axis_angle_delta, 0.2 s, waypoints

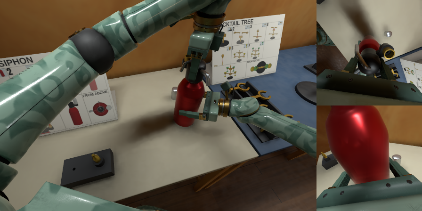R 506 -2 981, 11 97 -21, 99 -11 -1, 96. L 505 -9 1139, 0 0 -100, 98 -19 0, 56. Base. Camera 131 18 1396, 62 15 -77, 24 -97 0

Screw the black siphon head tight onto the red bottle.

right position: 0.0 -0.1 0.0; rotation: -0.87 -0.33 0.38 0.8; gripper: 8.1
left position: 0.1 -0.1 -0.1; rotation: 0.19 0.74 0.65 0.8; gripper: 8.3
base: 0.0 0.0 0.0
